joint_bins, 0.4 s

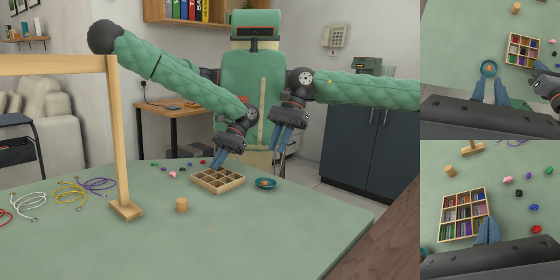R joints 112 25 -120 138 -114 101 151, 567 -103 24, 55 -45 -71, -63 -77 0, 2. L joints 90 51 -82 136 75 -76 -133, 601 85 112, 36 -30 -88, -64 -77 0, 20. Torso joints 449. Camera 1390 5 373, -94 -14 -30, -15 99 1

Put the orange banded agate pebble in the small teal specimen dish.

128 128 128 128 128 128 128 41 128 129 129 128 129 128 128 45 128
